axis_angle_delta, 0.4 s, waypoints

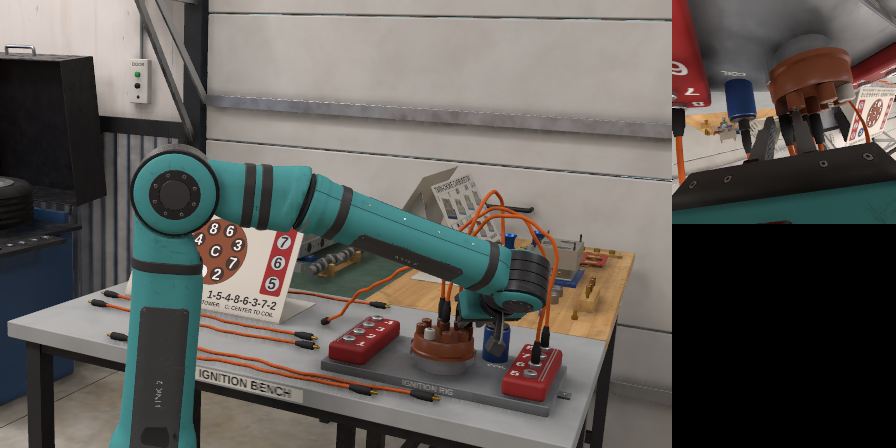R 543 -323 115, 64 53 -56, -63 77 0, 24. Base. Camera -795 -722 539, 87 45 -18, 46 -88 5

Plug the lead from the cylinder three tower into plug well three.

position: -4.6 0.1 3.6; rotation: -0.28 0.43 -0.86 10.1; gripper: 2.3
base: 0.0 0.0 0.0
